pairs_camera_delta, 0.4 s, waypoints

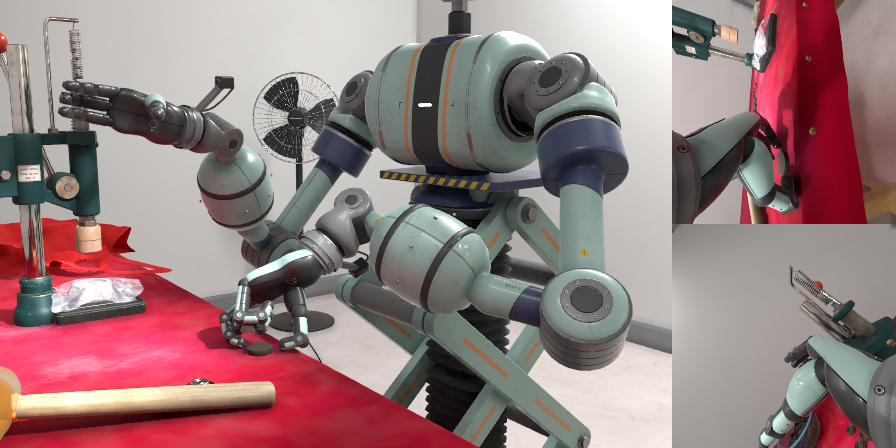R -286 -157 871, -1 13 -99, -97 -25 -2, 96, tips 15 -12 123, 21 106 124, 4 106 125, -13 107 122. L -95 161 849, -12 85 -51, 98 3 -18, 27, tips 16 -18 106, 16 -76 108, 6 -43 74, -10 -41 66. Camera 297, -1 -99 -16

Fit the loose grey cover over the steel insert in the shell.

R: position x=+0 y=+0 z=+0 | L: position x=+0 y=+3 z=+1 rotation rx=+0.0 ry=+0.1 rz=-0.2 grip=-7 thumb thumb_x=+1 thumb_y=-5 thumb_z=+0 index index_x=+0 index_y=+5 index_z=+0 middle middle_x=+0 middle_y=+0 middle_z=+0 ring ring_x=+0 ring_y=+0 ring_z=+0
